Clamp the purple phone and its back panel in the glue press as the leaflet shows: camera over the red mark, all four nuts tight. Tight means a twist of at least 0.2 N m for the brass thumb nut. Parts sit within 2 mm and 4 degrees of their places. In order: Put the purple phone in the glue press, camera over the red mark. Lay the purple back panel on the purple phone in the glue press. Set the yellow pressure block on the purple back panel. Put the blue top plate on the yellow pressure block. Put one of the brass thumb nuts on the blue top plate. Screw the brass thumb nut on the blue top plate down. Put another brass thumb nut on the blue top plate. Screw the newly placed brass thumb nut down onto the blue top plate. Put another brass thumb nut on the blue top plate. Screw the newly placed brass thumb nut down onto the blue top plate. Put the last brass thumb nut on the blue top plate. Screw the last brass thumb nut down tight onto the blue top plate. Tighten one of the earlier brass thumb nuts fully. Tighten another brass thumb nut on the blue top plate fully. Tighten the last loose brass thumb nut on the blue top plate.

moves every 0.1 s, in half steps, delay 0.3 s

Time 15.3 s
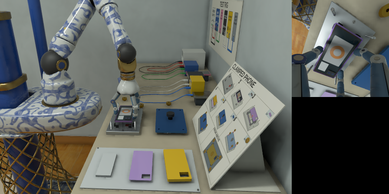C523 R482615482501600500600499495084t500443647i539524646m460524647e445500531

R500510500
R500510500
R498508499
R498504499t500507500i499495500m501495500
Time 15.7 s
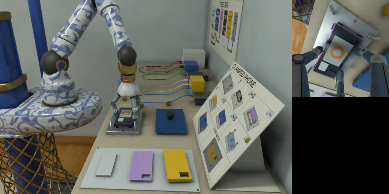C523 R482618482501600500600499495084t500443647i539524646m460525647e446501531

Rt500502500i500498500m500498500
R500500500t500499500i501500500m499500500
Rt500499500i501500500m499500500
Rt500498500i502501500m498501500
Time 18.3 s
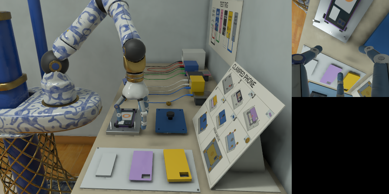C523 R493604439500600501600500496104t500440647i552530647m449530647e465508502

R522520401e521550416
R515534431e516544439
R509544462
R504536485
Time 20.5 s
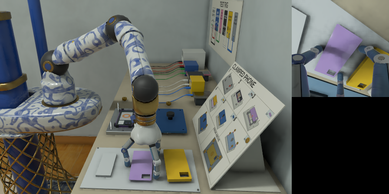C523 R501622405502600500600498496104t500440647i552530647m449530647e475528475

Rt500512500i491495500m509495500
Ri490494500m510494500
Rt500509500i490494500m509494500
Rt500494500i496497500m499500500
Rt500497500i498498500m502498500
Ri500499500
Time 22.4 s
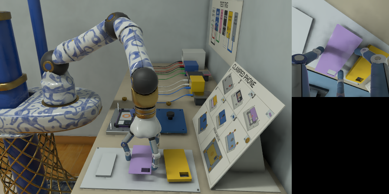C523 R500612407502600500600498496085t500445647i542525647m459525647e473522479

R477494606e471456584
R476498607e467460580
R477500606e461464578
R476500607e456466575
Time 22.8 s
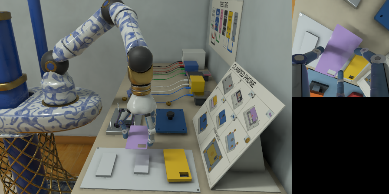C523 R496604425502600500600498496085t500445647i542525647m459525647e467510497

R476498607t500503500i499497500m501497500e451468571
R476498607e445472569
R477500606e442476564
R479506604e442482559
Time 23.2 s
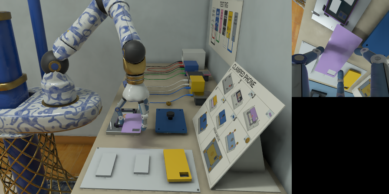C523 R491604448502600500600498496085t500445647i542525647m459525647e456502514

R479516597e453488552
R482530577e474498538
R489544547e501510518
R496544522
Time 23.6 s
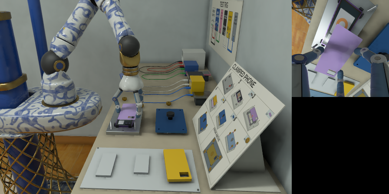C523 R485606474502600500600498496085t500445647i542524647m458524647e444498527

R498530506
R497516500
R498508499
hold
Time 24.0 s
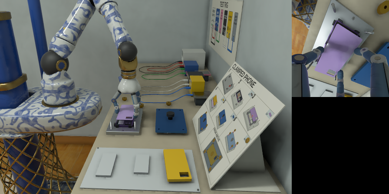C523 R483614480501600501600499496085t500445647i542524647m458524647e445500529

hold
hold
hold
hold
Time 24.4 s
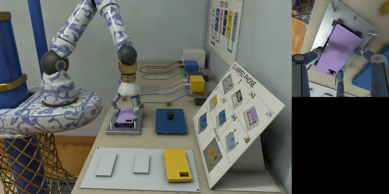C523 R483616480501600501600499496085t500445647i542524647m458524647e446500529

hold
R496502505
R493502510
R495504506
R499506502
R500508500
R498510499
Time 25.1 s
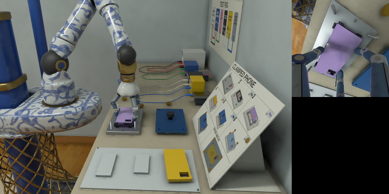C523 R482616482501600501600499496085t500445647i542524647m458524647e445500529

R498508499
R500504500t500502500i499498500m500499500
Rt500501500i500499500
Rt500499500i501500500m499500500
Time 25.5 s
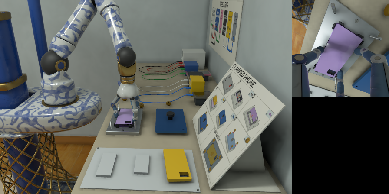C523 R482618481501600501600499496085t500445647i542524647m458524647e447500529

Rt500499500i501501500m499501500
Rt500498500i502501500m498501500
Rt500498500i503502500m497502500
Rt500496500i506503500m494503500
Rt500497500i507504500m493503500
Rt500500499
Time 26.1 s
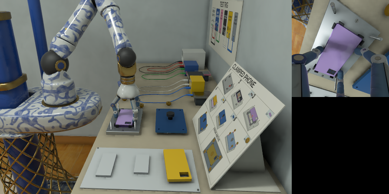C523 R482618482501600501600499496088t500443647i543525647m457525647e447500529

Rt500502500
Rm499501500
hold
Rt500501500
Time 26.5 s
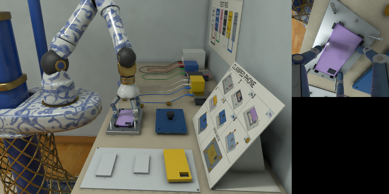C523 R482619482501600501600499496100t500441647i550529647m450528647e447500529

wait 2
R500482500t500495500i505503500m495503500
R502460497
R513438482500498500500e476486502
R526430459t500498500e493492492
R542454429502498501500e534508468
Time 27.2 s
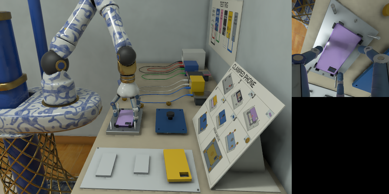C523 R482614481501600501600499496107t500439647i553531647m447531647e444499529

R557482402502496501500e573526447
R565498391499496502500e584538436
R563500390e579544429
R562500389500498497500e572548424
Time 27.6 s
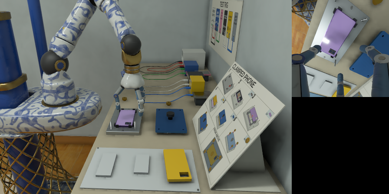C523 R491604467501600502600499498110t500437647i555532647m446531647e450500523

R563502390500496497500e564550418
R563502390500496497500e555554414
R565502388500496497500e547560408
R565502391e538562401
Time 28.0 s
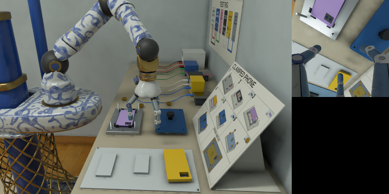C523 R505604443500600501600500500110t500437647i555532647m446531647e467511506

R563504394500496497500e527566398
R557508402
R549514416498498496500
R535526441498498496500
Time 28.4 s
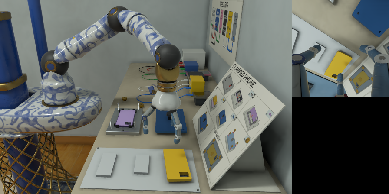C523 R521604417499600502600501503110t500437647i555532647m446531647e476526484

R522536464
R513532482
R505520494
R500510500
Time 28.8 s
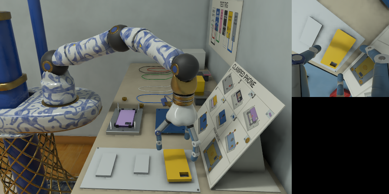C523 R527609406500600501600500504110t500437647i555532647m446531647e477538468

R502504501
hold
R500500500
hold
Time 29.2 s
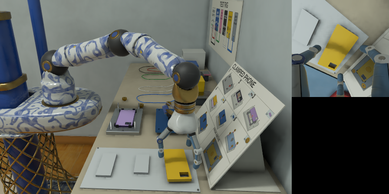C523 R528612405501600501600499504110t500437647i555532647m446531647e477540467

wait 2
R500512500
R497526500
R497532500
R500530500498500499500
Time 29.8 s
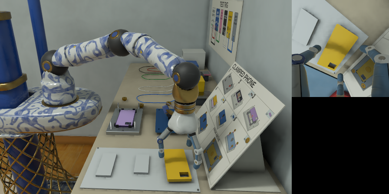C523 R528612405501600501600499504110t500437647i555532647m446531647e478540467

R500522500
R499514502
hold
hold
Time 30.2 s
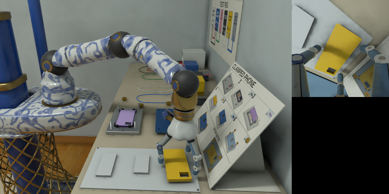C523 R528619405501600500600499504110t500437647i555532647m446531647e478542468

Rt500504500i498499500m502499500
Rt500510500i493496500m507496500
Rt500512500i490494500m510494500
Ri490494500m510494500
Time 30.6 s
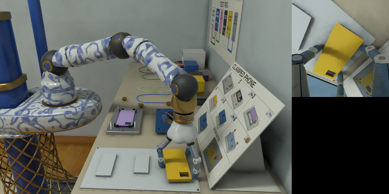C523 R528620405501600500600499504109t500438647i554532647m446531647e479542468

Rt500493500i490494500m499500500
Rt500497500i498498500m502498500
Rt500503500i498497500m505496500
Rt500508499i495496499m510494499
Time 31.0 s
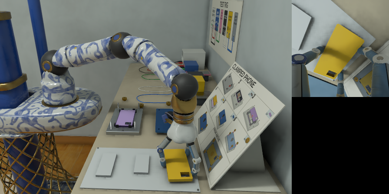C523 R528620405501600500600499504093t500444647i545527647m453528647e479542468

Rt500508499i494496499
Rt500508500i493495499m507494499
Rt500508500m504495500
hold
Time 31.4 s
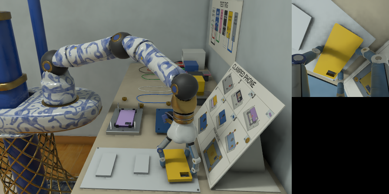C523 R528620405501600500600499504087t500443646i542525646m458526646e479542468

Ri496495500
R500496500
R500480500
R499458502e498486506
R491436516500502500500i497494499m503494499
R482426534
